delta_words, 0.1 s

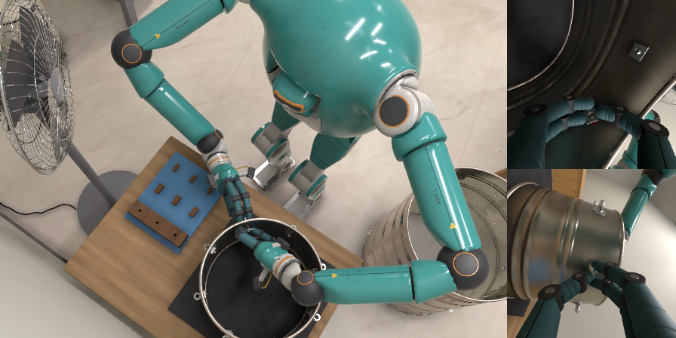R 19 1118 299, 37 -14 -92, 23 -94 23, 0, tips 0 -3 144, 12 8 147, -12 3 145. L 27 1123 270, -54 56 63, -68 -73 7, 6, tips 0 14 130, 12 -5 130, -12 -14 130. Base. Camera 1253, 4 93 36, 100 -4 0

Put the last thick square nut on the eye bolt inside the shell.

R near 1 tipright 1t500511495i500487495m500494497 L away 1 close 4t500498499i500499500m500504498 B500500500
